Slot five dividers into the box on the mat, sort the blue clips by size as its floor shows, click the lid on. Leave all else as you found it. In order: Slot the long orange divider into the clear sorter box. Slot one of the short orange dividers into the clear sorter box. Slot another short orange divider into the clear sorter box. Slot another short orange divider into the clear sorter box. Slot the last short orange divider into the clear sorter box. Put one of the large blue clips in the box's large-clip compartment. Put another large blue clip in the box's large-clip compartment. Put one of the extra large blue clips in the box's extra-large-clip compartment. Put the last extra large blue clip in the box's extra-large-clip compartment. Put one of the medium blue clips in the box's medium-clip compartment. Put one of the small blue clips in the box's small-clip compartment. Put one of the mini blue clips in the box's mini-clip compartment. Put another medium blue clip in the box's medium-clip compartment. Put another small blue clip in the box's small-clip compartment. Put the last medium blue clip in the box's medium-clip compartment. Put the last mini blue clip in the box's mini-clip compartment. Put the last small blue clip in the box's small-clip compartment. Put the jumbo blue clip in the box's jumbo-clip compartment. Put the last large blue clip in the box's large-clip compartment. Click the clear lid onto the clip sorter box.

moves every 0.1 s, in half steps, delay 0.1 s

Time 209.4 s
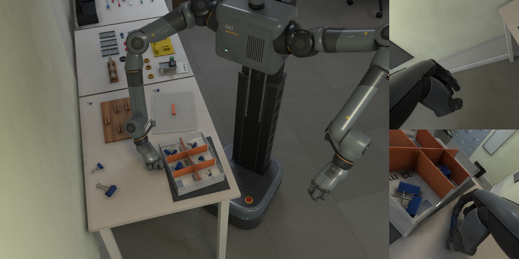C548 R449847508500600500557500417010t517528607i526564608m506544568r487540560e438730579 L604782429500600500574500568015t517469623i525437625m506437625r487459567e656683507

R500462500
R500446500
R503436503500498500500i500496498r500501499
R510432507499496502500
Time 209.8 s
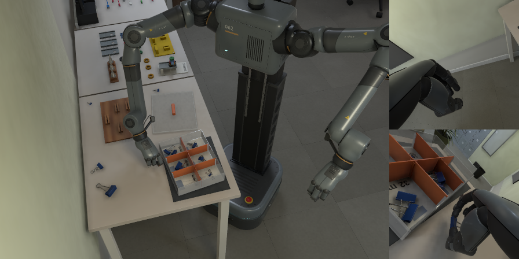C548 R449837508500600500557500418010t517527607i525564609m506544566r487541559e435720582 L604782429500600500574500568015t517469623i525437625m506437625r487459567e656683507

R534438518497486503500
R562452533491476505500
R587472546488468508500
R601488554485462509500
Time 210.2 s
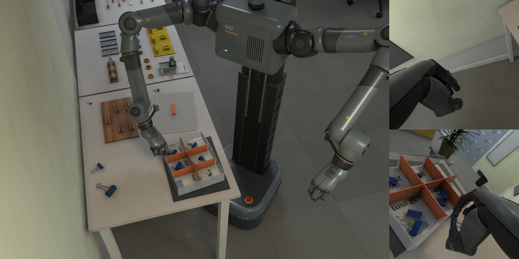C548 R458826513497600495567499425010t517527607i525564609m506544566r487542558e433713587 L603782428500600500574500568015t517469623i525437625m506437625r487459567e656683507

R606496557485458509500
R606502557484458506500
R599508554485462504500
R584512547486468502500
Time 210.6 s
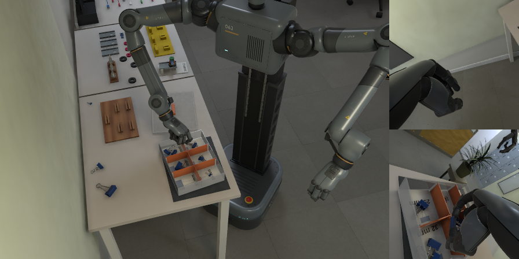C548 R481826525494598482586496449010t517527607i525564609m506544566r487542558e432715596 L604782429500600500574500568015t517469623i525437625m506437625r487459567e656683507

R562514533490476502500
R540512523494484499500
R519508511
R507504503500498500500
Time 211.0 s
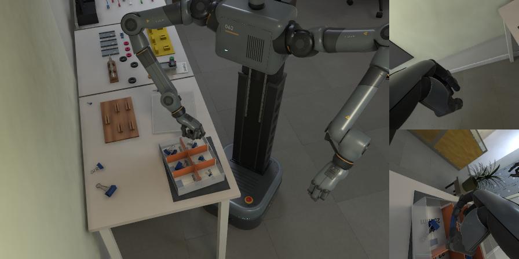C548 R493828532496597474593494464010t517527607i525564609m506544566r487542558e433722601 L604782429500600500574500568015t517469623i525437625m506437625r487459567e656683507

hold
hold
R498516499
R499532497501502498500
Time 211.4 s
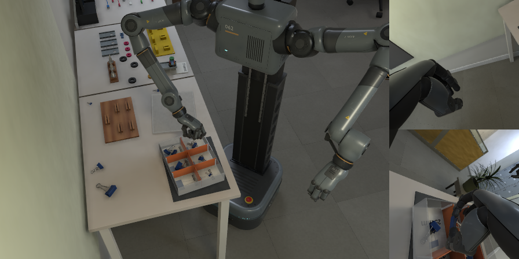C548 R493829531496597474593494464010t517527607i525564609m506544566r487542558e433722600 L604782428500600500574500568015t517469623i525437625m506437625r487459567e656683507

R501544498
R500548500500502500500
R500542500
R500528500
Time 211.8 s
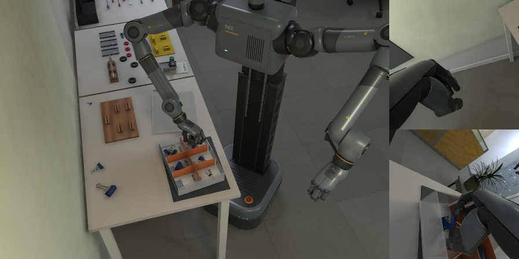C548 R493839531496597475593494463010t517527607i525564609m506544566r487542558e435730600 L603782428500600500574500568015t517469623i525437625m506437625r487459567e656683507

R500514500
hold
hold
hold
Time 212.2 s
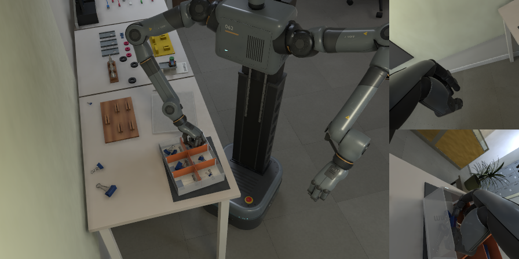C548 R493841531496597475593494463010t517527607i525564609m506544566r487542558e436733600 L604782429500600500574500568015t517469623i525437625m506437625r487459567e656683507

hold
Rt501501500i500498499
Rt500501500i500499500
Rt500499500i500501500
Rt500498500i500502500
Rt500497501i500502500
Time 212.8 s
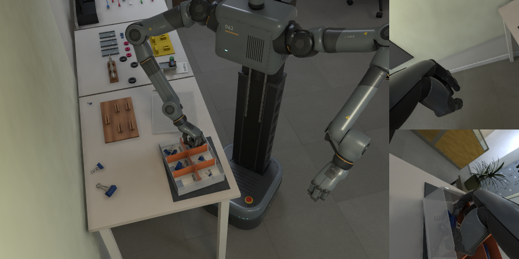C548 R493841531496597475593494463011t517527608i526565609m506544566r487542558e436733600 L604782429500600500574500568015t517469623i525437625m506437625r487459567e656683507

Rt500496501i500503500
Rt500498500
Ri500503500
hold
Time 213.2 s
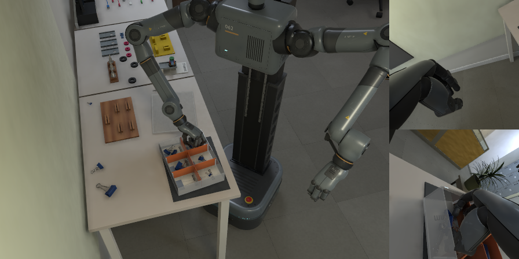C548 R493841531496597475593494463016t517523608i526567609m506544566r487542558e436733600 L603782429500600500574500568015t517469623i525437625m506437625r487459567e656683507

hold
R502492501i500502499
R502478501t500501499
R502460501
R499444502i500501500
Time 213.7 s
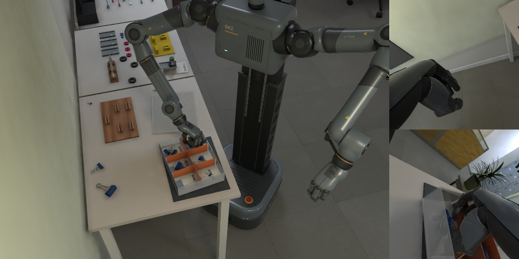C548 R493839531496597475593494463016t517523608i526569608m506544566r487542558e436732600 L603782428500600500574500568015t517469623i525437625m506437625r487459567e656683507

R482442511499506502500i500500501m500500504r500499504
R455452528497518501500m500500506r500499505
R430468543498526499500m500500507r500499506
R411486556498532499500m500500505r500499505
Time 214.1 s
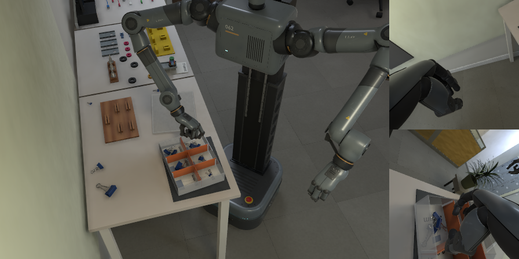C548 R487827535494596474589494455016t517524607i526570609m506544570r487541562e434720613 L604782428500600500573500568015t517469623i525437625m506437625r487459567e656683507

R406496558497534501500t500499501m500500503
R407500559499534502500m500500502r500500502
R412502554498534504500
R412502553497534503500
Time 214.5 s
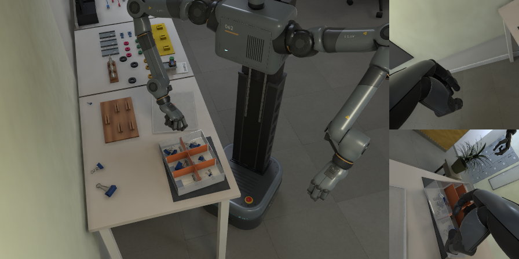C548 R469826546488596475578493437016t517524608i526569609m506544574r487540566e438718630 L603782429500600500574500568015t517469623i525437625m506437625r487459567e656683507

R412502554497532503500
R406500558498534504500
R400500560498536504500
R399502562498538504500
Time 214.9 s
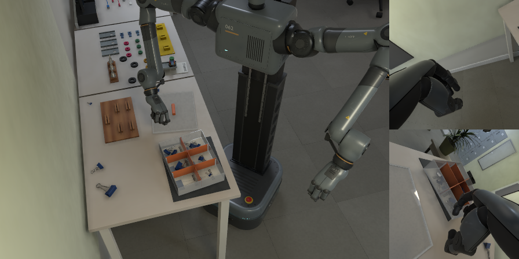C548 R447825559480596478557493418017t517523608i526569609m506544575r487540566e448716648 L604782429500600500574500568015t517469623i525437625m506437625r487459567e656683507

R399502562498538504500
R399502562498538504500
R399502562498538504500
R400500560501538503500
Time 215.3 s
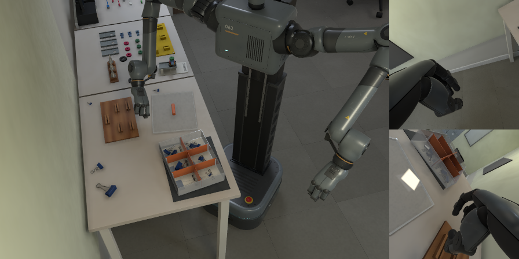C548 R425826572473595483533493406017t517523608i526569609m506544575r487540566e455716656 L604782429500600500574500568015t517469623i525437625m506437625r487459567e656683507

R400500560501538503500
R400500560500538504500
R400502560500538504500
R401502558500538504500
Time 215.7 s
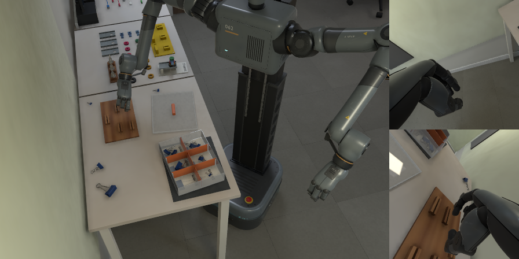C548 R405826584469595491509493401017t517523608i526569609m506544575r487540566e457718658 L603782429500600500574500568015t517469623i525437625m506437625r487459567e656683507

R401500558500538504500
R401500558500538504500
R401502558501538503500
R401502558501536503500
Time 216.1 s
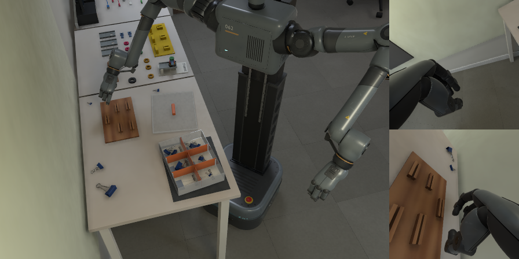C548 R380826598465594501477493403017t517523608i526569609m506544575r487540566e456724656 L604782429500600500574500568015t517469623i525437625m506437625r487459567e656683507

R402504557501536503500
R411514550501532503500
R426524541501528503500
R446528528501520503500
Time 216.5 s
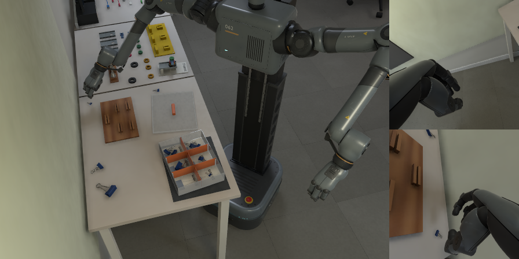C548 R362827609465593509456493411017t517523608i526569609m506544575r487540566e453728651 L604782429500600500574500568015t517469623i525437625m506437625r487459567e656683507

R466524517501512503500
R483514508501506503500
hold
hold
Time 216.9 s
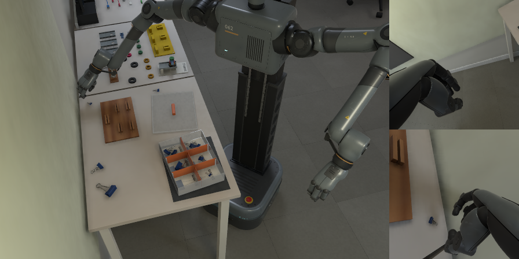C548 R354832614465593513446492416017t517523608i526569609m506544575r487540566e450734644 L603782428500600500574500568015t517469623i525437625m506437625r487459567e656683507

R500500500
hold
R500502500t500502500i500498500
R503514493501502498500t501503499i500498499
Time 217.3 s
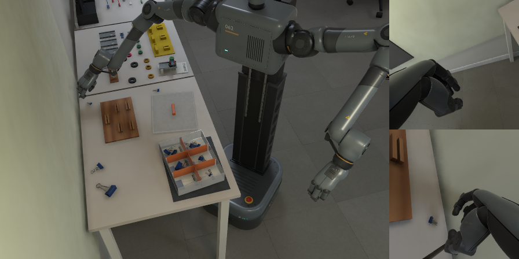C548 R354832614465593514446492416017t517523608i526569609m506544575r487540566e450734644 L604782429500600500574500568015t517469623i525437625m506437625r487459567e656683507

R506528487t500502500i500498500
R506540481500504500500t500501499i500499499
R506550481t500503499i500497499m500500497r500500497
R504548486t500499500i500499500m500500501r500500501
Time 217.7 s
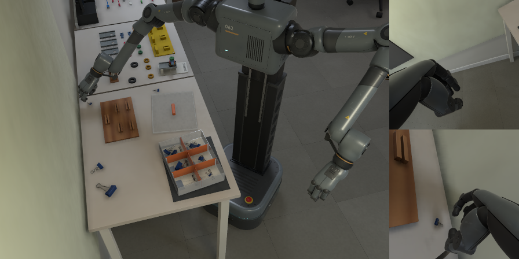C548 R355839611466593514444492417013t517526607i526567608m506544575r487540566e451742640 L604782429500600500574500568015t517469623i525437625m506437625r487459567e656683507

R502540495t500501500i500498500m500500499r500500499
R500530500t500499501i500501501m500500502r500500502
R500522500
Rm500500501
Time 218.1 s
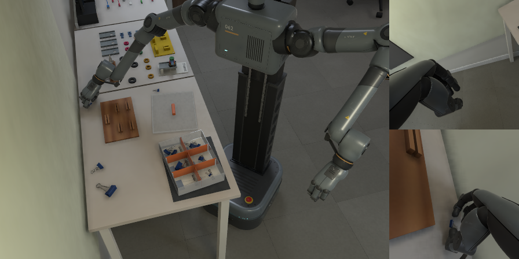C548 R355846610466593514444492417011t517527607i526565608m506544574r487540566e451747634 L604782429500600500574500568015t517469623i525437625m506437625r487459567e656683507

Ri500502501
R502510501t500498501
Ri500503502
Rt501501501i500500502
Rt501504501i500497502
Ri500496501
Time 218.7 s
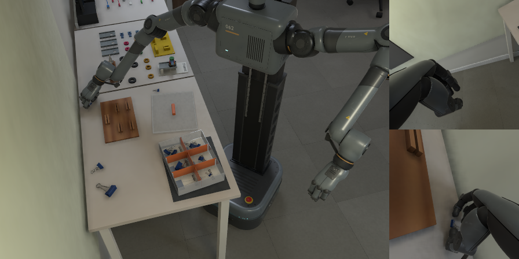C548 R355846610465593514444492417011t517527607i526565608m506544575r487540567e451748634 L604782429500600500574500568015t517469623i525437625m506437625r487459567e656683507

Rt500504500
Ri500496501
Rt500502500i500496501
hold
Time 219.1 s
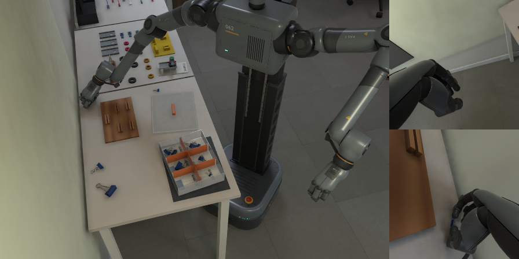C548 R355846610465593514444492417004t517531607i525560608m506544575r487540567e451748634 L604782428500600500573500568015t517469623i525437625m506437625r487459567e656683507

Rt500502500i499496501
Rt500503500i500501501
Rt501500500i500499500m500500499r500500499
R502508505t501502499i500498499m500500497r500500497
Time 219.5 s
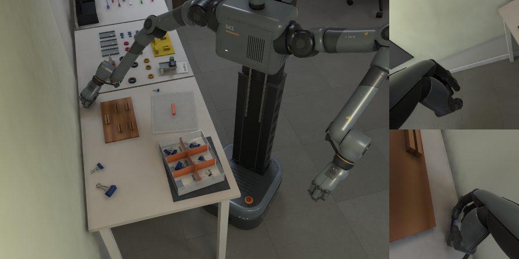C548 R355846610465593514444492417002t517533607i525559608m506544575r487540567e451748634 L604782428500600500573500568015t517469623i525437625m506437625r487459567e656683507

R500500504t501501499
R500488504t501502499i500496499m500500497r500500497
R501466503m500500497r500500497
R503446499t500501500i500498500m500500497r500500497
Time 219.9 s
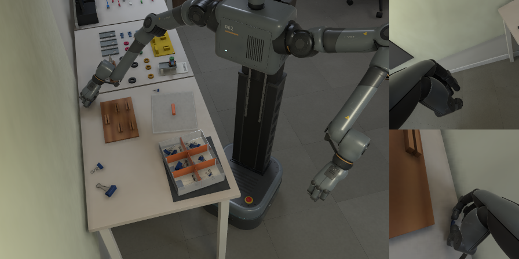C548 R355845610466593515444493417002t517532607i525558608m506544572r487540563e451746636 L603782429500600500574500568015t517469623i525437625m506437625r487459567e656683507

R510434493m500500497r500501498
R521432483
R544448465499502497500t501503499
R568466447500502496500
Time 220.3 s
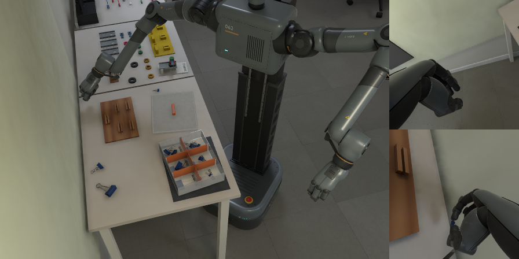C548 R360830606467593515444493418002t517532607i525557608m506544568r487541561e455736650 L603782429500600500574500568015t517469623i525437625m506437625r487459567e656683507

R584482435500500496500i500498499
R592492428498500495500t500503499i500497499
R597498426498500495500t500504499r500500499
R598500424498500495500m500500499
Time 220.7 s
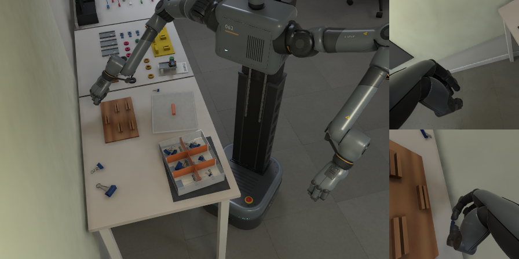C548 R380828591470594514443495418002t517532608i525558609m506544568r487541561e466742657 L604782429500600500574500568015t517469623i525437625m506437625r487459567e656683507

R598502424498500495500i500496498m500501498r500501498
R598502424499500493500t501504498r500501498
R598502424499500493500m500500498
R596500423499500493500
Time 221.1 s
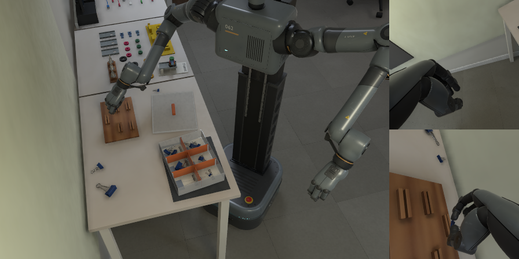C548 R399828577473595514443496418002t517533608i525558609m506545566r487542559e473748658 L604782429500600500574500568015t517469623i525437625m506437625r487459567e656683507

R596500423
R598502424498500495500
R598502424499500493500
R598500424499500493500
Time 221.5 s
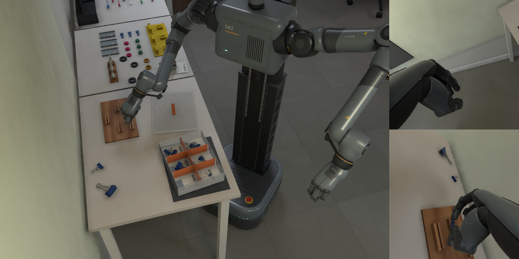C548 R421828561477597513443498418002t517532608i525558609m506544565r487542558e481758655 L604782429500600500574500568015t517469623i525437625m506437625r487459567e656683507

R598500424499500493500
R598500424499500493500
R598500424498502495500
R598500424498500495500e524542447
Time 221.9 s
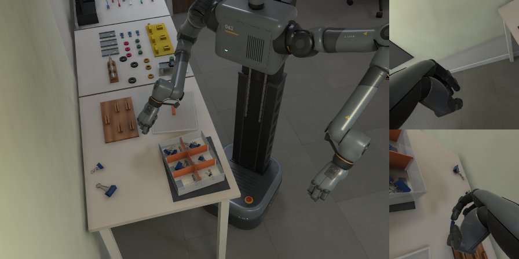C548 R445828543482598512442500418002t517532608i525558609m506544565r487542558e489770643 L604782429500600500574500568015t517469623i525437625m506437625r487459567e656683507

R598500424499500493500e521538444
R598500424e526538437
R598500424498500495500e532534433
R598500424499500493500e533530432
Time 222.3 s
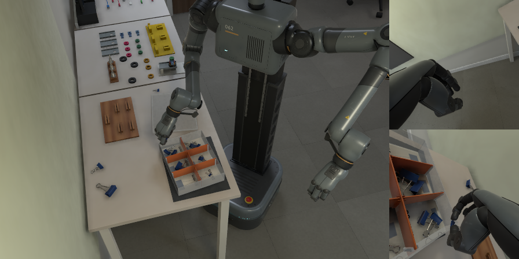C548 R467828526486598512442501419002t517532608i525558609m506544565r487542558e495778630 L604782429500600500573500568015t517469623i525437625m506437625r487459567e656683507

R600500425499500493500e535526428
R600500425498500495500e531522426
R598498424498502495500e508516425
R596498423499502493500e478508418
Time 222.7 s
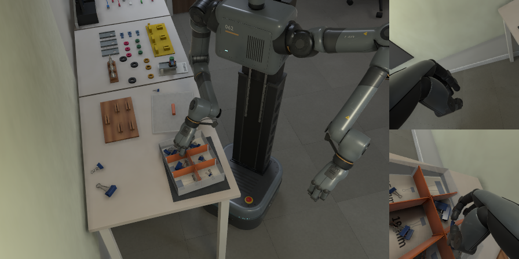C548 R489828510490599511441503419002t517532608i525558609m506544565r487542558e500783614 L604782429500600500574500568015t517469623i525437625m506437625r487459567e656683507

R591500429499500493500e464500415
R582500436498500495500e464496415
R564500452498500495500e471494432
R543498469e480492452
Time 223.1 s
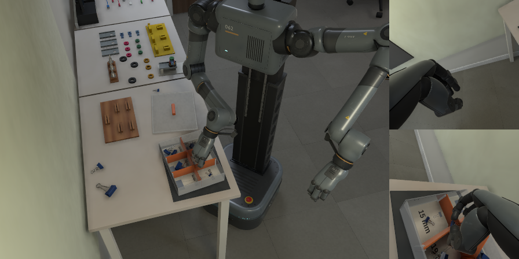C548 R507828497494599511441505419002t517532608i525558609m506544565r487542558e494783597 L604782428500600500573500568015t517469623i525437625m506437625r487459567e656683507

R523498484e489494475
Rt501504499
Rt501503499i500497498m500500501
Rm500500502r500499501
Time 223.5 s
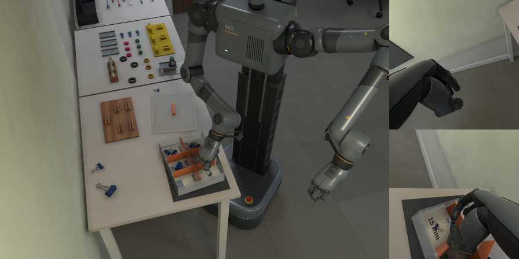C548 R510828495495599510441505419002t517532608i525557609m506544566r487542558e492782593 L604782429500600500574500568015t517469623i525437625m506437625r487459567e656683507

Rt500503499r500499502
Rm500500502
R500508500e493498497
R503526499502498501500e481494489
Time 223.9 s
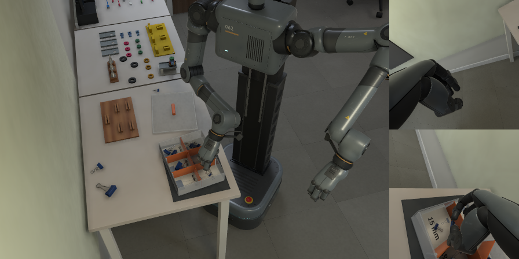C548 R510828495495599510441505419002t517532608i525557608m506544568r487541560e492782593 L604782428500600500574500568015t517469623i525437625m506437625r487459567e656683507

R503544499e480494486
R500558500e493498492
R499558502e502500496
R499546502
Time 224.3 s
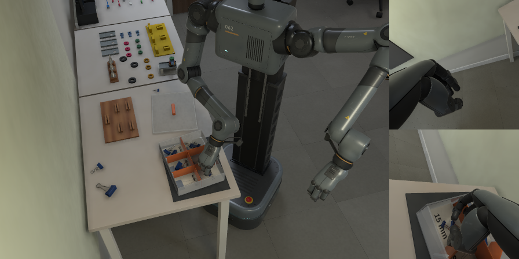C548 R510840494494599511442506419002t517532608i525557608m506544568r487541560e490781591 L603782428500600500574500568015t517469623i525437625m506437625r487459567e656683507

R500528500
R502512501
hold
hold
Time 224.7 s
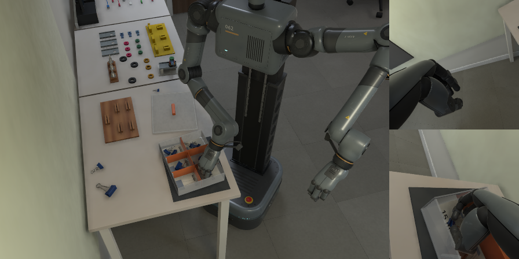C548 R510843494494599511442506419002t516532608i525557608m506544568r487541560e490781591 L604782429500600500574500568015t517469623i525437625m506437625r487459567e656683507

hold
Rt501502499i500498499
Rt500501500i500499500
Rt500499500i500501500
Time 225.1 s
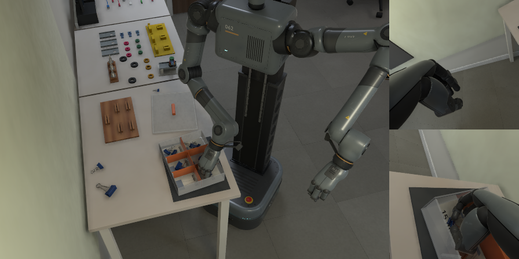C548 R510843494494599511442506419002t516532608i525557608m506544568r487541560e490781591 L604782429500600500574500568015t517469623i525437625m506437625r487459567e656683507

Rt500498500i500502500
Rt500497500i500503500
Rt500496500i500504500
Rt500496500
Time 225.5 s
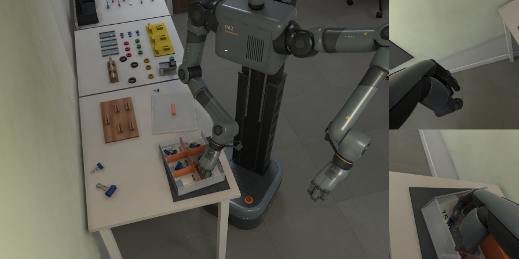C548 R510843494494599511442506419005t516531608i525560609m506544568r487541560e490781591 L604782428500600500574500568015t517469623i525437625m506437625r487459567e656683507

Rt500496500
R500494500
R500480500
R500460500t501500500i500501500m500500501r500500501
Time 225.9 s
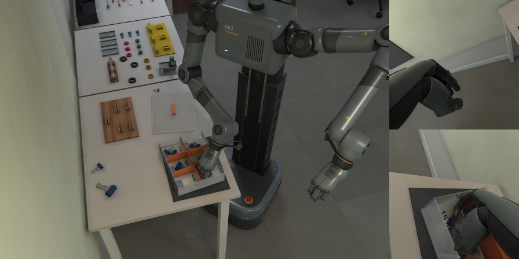C548 R510842494494599511442506419010t516527608i525562609m506544568r487541560e490781591 L604782428500600500574500568015t517469623i525437625m506437625r487459567e656683507

R499442502t501502500m500500503r500499503
R492434507m500500505r500499505
R479434521t500502499m500500505
R464444541498500499500r500500503e467496544
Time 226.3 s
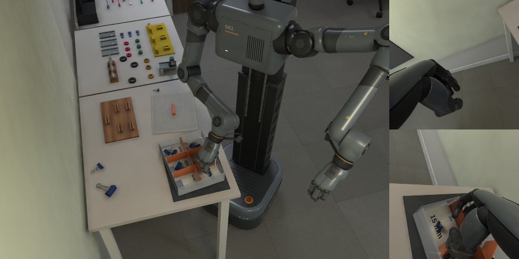C548 R508828496494599511442506419009t517528608i525563609m506544573r487540565e488781594 L604782428500600500574500568015t517469623i525437625m506437625r487459567e656683507

R445464563497500497500m500500502r500500502e454492572
R431482581498500495500t500501500e452484597
R423492592498498495500e452474610
R419498595495498496500e453460617
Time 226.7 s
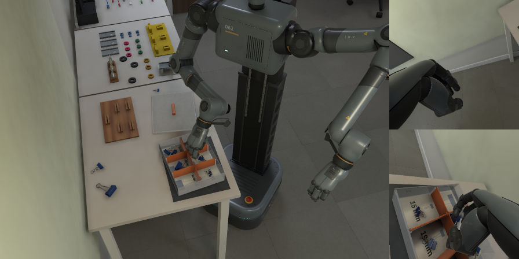C548 R494823512498600509443506418007t517529607i525563609m506544575r487540567e478777613 L603782428500600500574500568015t517469623i525437625m506437625r487459567e656683507

R419502595495500496500e458448617
R421502596496500494500e461434614
R425500598498498495500e467422610
R428500601498498495500e474408607
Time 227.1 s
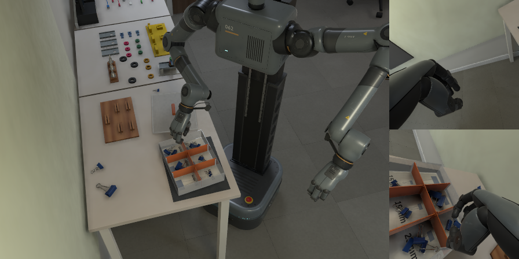C548 R477823533502600505444505417007t517530607i525563609m506544575r487540567e469763639 L603782429500600500574500568015t517469623i525437625m506437625r487459567e656683507

R431502605496500494500e480396598
R436502607495500496500e487386591
R440500609495500496500
R445500611496500494500
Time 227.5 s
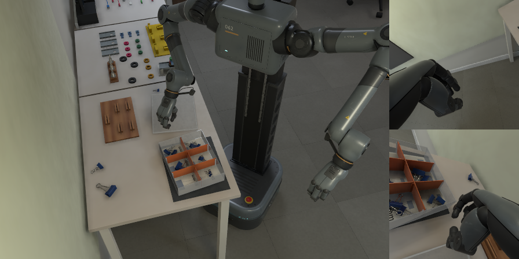C548 R465823553506600502444505417007t517530607i525563609m506544575r487540567e466746654 L603782429500600500574500568015t517469623i525437625m506437625r487459567e656683507

R451502614498498495500
R454502615497498497500
R459502620496500494500
R464502604e564454542
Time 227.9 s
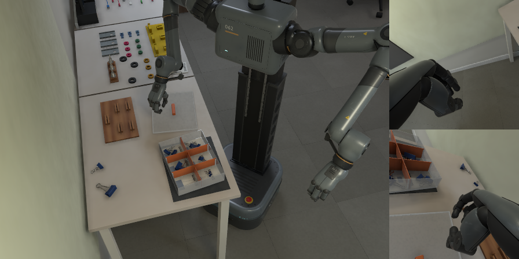C548 R453822580511599499446505416007t517530607i525563609m506544575r487540567e473718670 L603782429500600500574500568015t517469623i525437625m506437625r487459567e656683507

R476502568e584506538
R484502539e601544533
R496502529e607560520
R501502527501500498500e595556508
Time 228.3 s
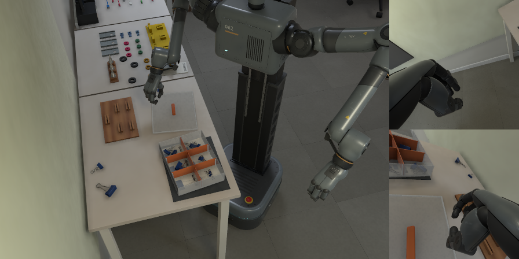C548 R449822591512599498445505416007t517530607i525563609m506544575r487540567e493724677 L604782429500600500574500568015t517469623i525437625m506437625r487459567e656683507

R499502526e570540501
R495502526499500497500e551526499
R494502528e543520497
R495500526e539518496
